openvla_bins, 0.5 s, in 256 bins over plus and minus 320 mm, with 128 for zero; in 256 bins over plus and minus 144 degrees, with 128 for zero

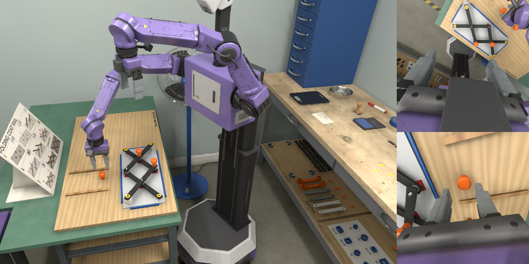R -438 150 1421, -1 84 54, -98 10 -17, 44. L -230 -143 1084, -2 84 54, -61 -44 66, 94. Base. Camera 1001, 2 -84 -54

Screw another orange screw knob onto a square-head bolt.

127 131 130 128 124 126 119 128 128 128 128 128 128 255 128 128 128
